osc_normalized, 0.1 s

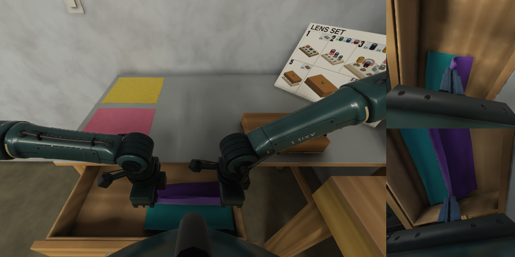R 328 -87 820, 4 0 -100, 100 0 4, 2. L 327 112 820, 3 0 -100, 100 0 3, 3. Base. Head 0 43. Camera 112 0 1286, 73 0 -68, 0 -100 0

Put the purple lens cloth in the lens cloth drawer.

[-0.019, 0.000, -0.016, 0.000, -0.022, -0.001, 0.92, -0.023, 0.005, -0.016, -0.001, -0.019, -0.001, 0.97, 0.000, 0.000, 0.000, 0.000, 0.000]
